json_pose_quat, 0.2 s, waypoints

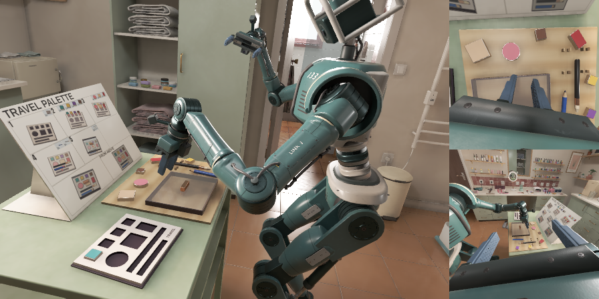R 391 -196 413, 15 96 -24, 95 -8 29, 110. L 511 236 68, 33 -9 -94, -25 -97 1, 31. Base. Camera 191 988 460, 18 -91 -37, -97 -22 8
{"right": {"position": [0.391, -0.196, 0.413], "rotation": [0.326, -0.514, -0.595, -0.524], "gripper": 0.110}, "left": {"position": [0.511, 0.236, 0.068], "rotation": [0.025, 0.977, -0.125, 0.171], "gripper": 0.031}, "base": [0.000, 0.000, 0.000]}

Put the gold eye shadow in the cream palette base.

{"left": {"position": [0.506, 0.139, 0.068], "rotation": [0.026, 0.977, -0.128, 0.172]}}
